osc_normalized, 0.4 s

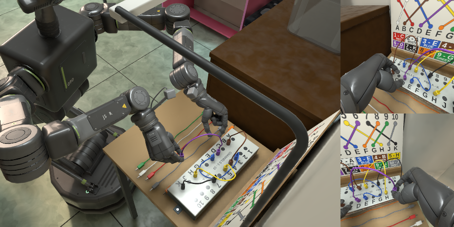R 579 -151 168, 44 29 -85, 55 -84 0, 1, tips 15 36 124, 16 58 125, 7 45 63, -10 43 56, -22 42 51. L 649 -7 133, 22 -47 -86, -91 -41 -1, 8, tips 15 -31 124, 16 -64 126, 6 -43 70, -10 -40 61, -22 -40 56. Base. Camera 714 -543 900, -24 57 -79, 92 39 0

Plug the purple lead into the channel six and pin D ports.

[0.000, 0.000, 0.000, 0.000, 0.000, 0.000, 1.00, 0.000, 0.000, 0.000, 0.000, 0.000, 0.000, 0.000, 0.000, 0.000, 0.000, 0.000, 0.000, 0.000, 0.000, 0.000, -0.150, 0.200, 0.053, 0.258, 0.017, -0.220, 0.83, 0.000, 0.000, 0.000, 0.000, 0.000, 0.000, 0.000, -0.001, 0.007, 0.000, -0.005, 0.010, -0.002, -0.001, 0.006, 0.000, 0.000, 0.000]
